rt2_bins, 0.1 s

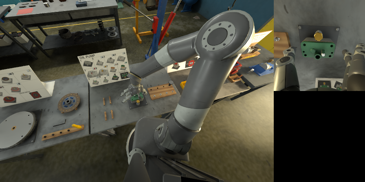R 364 224 80, 0 0 -100, -39 92 0, 152, tips 0 -91 176, 30 118 163, 0 90 178, -30 122 159. Base. Head 8 60. Camera 6 166 791, 50 7 -87, 14 -99 0

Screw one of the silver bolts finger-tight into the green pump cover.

0 128 128 129 128 128 128 0 128 132 128 128 127 129 128 125 128 128 128 128 128 128 128 128 128
